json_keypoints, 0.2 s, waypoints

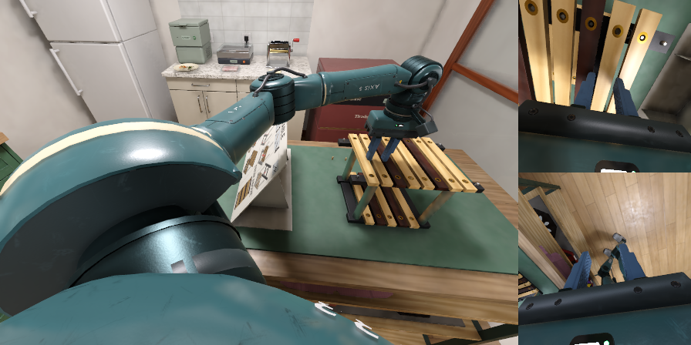R 388 -391 322, 0 1 -100, -73 -68 0, 46. L 585 266 216, 0 0 -100, -79 62 0, 30. Base. Head 57 43. Camera 74 70 564, 40 62 -68, 84 -54 0
{"right": {"points": [388.3, -392.3, 441.5, 411.6, -368.9, 321.6, 363.8, -413.7, 321.5]}, "left": {"points": [585.2, 265.9, 336.2, 565.3, 281.1, 216.2, 604.5, 250.3, 216.2]}, "base": [0.0, 0.0, 0.000], "head": [0.999, 0.750]}

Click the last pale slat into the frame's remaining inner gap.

{"right": {"points": [388.2, -392.2, 442.1, 411.5, -368.7, 322.2, 363.9, -413.8, 322.0]}, "left": {"points": [592.1, 275.5, 340.3, 572.7, 290.6, 220.2, 612.0, 259.8, 220.3]}, "base": [-0.3, 0.5, -0.001], "head": [0.997, 0.749]}
